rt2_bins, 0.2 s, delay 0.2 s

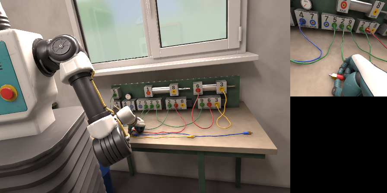R 338 -319 -4, 30 29 -91, 70 -71 0, 4, tips 18 31 106, 19 58 108, 7 43 74, -10 40 66, -22 39 59. Base. Camera -564 -406 478, 96 -1 -29, -6 -99 -14

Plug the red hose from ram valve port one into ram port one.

0 128 128 128 128 128 128 255 130 139 121 131 117 121 129 128 126 128 128 126 129 128 126 128 128 128
